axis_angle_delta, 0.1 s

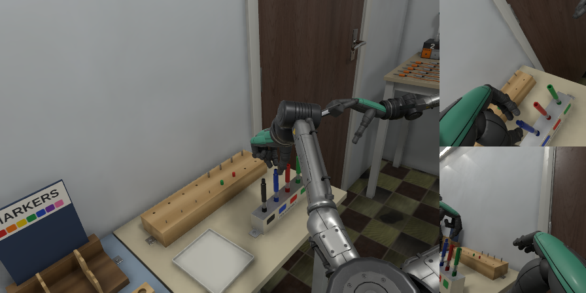R 489 -127 141, 31 79 -53, 69 19 70, 96, tips 15 -12 123, 21 106 124, 4 106 125, -13 107 122, -28 104 102. L 501 188 163, 4 -6 -100, -93 37 -6, 19, tips 14 -30 124, 23 -64 127, 6 -63 125, -10 -40 65, -21 -39 59. Base. Camera 114 709 610, 64 -57 -51, -70 -70 -10

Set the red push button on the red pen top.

right position: 0.0 0.0 0.0; thumb: 0.0 0.0 0.0; index: 0.0 0.0 0.0; ring: 0.0 0.0 0.0
left position: 0.8 -0.2 1.9; rotation: 0.00 0.02 1.00 0.5; gripper: 2.0; thumb: 0.0 0.0 0.0; index: 0.0 0.0 -0.1; middle: 0.0 0.0 0.0; ring: 0.0 0.0 0.0; little: 0.0 0.0 0.1
base: 0.0 0.0 0.0
